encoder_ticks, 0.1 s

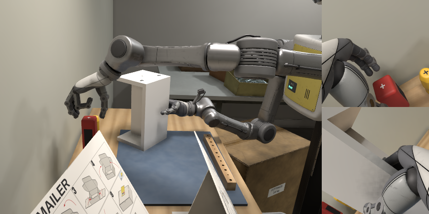R joints 5 -3 -18 110 -21 -26 107, 662 -91 158, 68 74 0, 74 -68 0, 37, tips 14 24 134, 25 78 135, 6 77 135, -11 79 131. L joints 93 35 -90 52 87 -49 39, 907 160 244, 1 -8 -100, -100 7 -2, 62, tips 12 -12 134, 26 -90 135, 7 -90 136, -11 -43 71. Torso joints 682. Base. Camera 805 1023 590, -13 -93 -35, -99 12 6
2107,2014,1847,3294,1814,1751,3269,37,14,24,134,25,78,135,6,77,135,-11,79,131,3108,2442,1027,2635,3033,1492,2496,62,12,-12,134,26,-90,135,7,-90,136,-11,-43,71,682,0,0,2048

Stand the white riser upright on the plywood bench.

2107,2014,1847,3294,1813,1750,3269,30,15,28,134,25,74,135,6,72,135,-11,75,131,3108,2442,1027,2635,3033,1492,2496,62,12,-12,135,26,-90,135,7,-90,136,-11,-43,71,682,0,0,2048
